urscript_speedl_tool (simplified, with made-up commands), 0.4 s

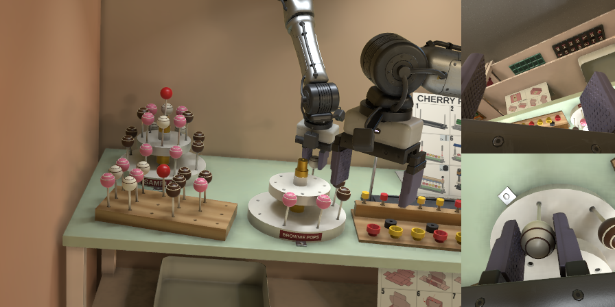R 262 600 1638, 6 99 15, 87 2 -49, 30. L 230 358 899, 0 100 0, -80 0 60, 94. Base. Camera 724, 3 34 94, 100 -8 0

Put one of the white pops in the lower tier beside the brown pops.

right: speedl(in_tool([-0.009, -0.003, 0.028, 0.00, 0.00, 0.00]), a=5)
right: rq_move(174)
left: speedl(in_tool([0.000, 0.000, 0.000, 0.00, 0.00, 0.00]), a=5)
left: rq_move(0)
set_base([0.000, 0.000, 0.000])
